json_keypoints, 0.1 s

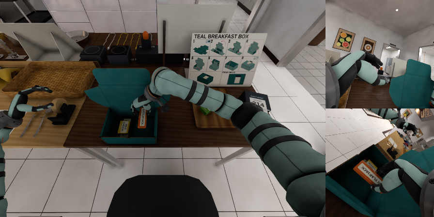R 422 90 907, 0 -1 -100, -1 100 -1, 29, tips 13 19 105, 17 59 106, 3 60 105. L 418 415 1018, 36 -91 -19, -81 -20 -55, 37, tips 13 -14 104, 18 -64 105, 4 -64 105. Base. Head 0 47. Camera 140 2 1350, 57 0 -82, 0 -100 0
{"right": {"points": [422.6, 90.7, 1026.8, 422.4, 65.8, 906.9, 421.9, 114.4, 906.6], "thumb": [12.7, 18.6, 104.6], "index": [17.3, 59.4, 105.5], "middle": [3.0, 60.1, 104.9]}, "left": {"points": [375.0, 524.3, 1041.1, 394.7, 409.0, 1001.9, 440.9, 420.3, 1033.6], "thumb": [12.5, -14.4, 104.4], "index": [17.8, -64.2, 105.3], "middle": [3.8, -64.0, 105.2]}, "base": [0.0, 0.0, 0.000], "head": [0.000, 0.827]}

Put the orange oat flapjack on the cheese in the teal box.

{"right": {"points": [420.9, 144.1, 1027.1, 421.3, 127.4, 907.1, 421.2, 161.1, 907.2], "thumb": [14.7, 40.1, 98.8], "index": [16.9, 44.5, 101.6], "middle": [3.3, 53.6, 103.1]}, "left": {"points": [375.0, 524.3, 1041.1, 394.6, 409.0, 1001.7, 441.0, 420.3, 1033.6], "thumb": [12.7, -14.2, 104.4], "index": [17.7, -63.7, 105.3], "middle": [3.8, -64.2, 105.3]}, "base": [0.1, -0.3, 0.000]}
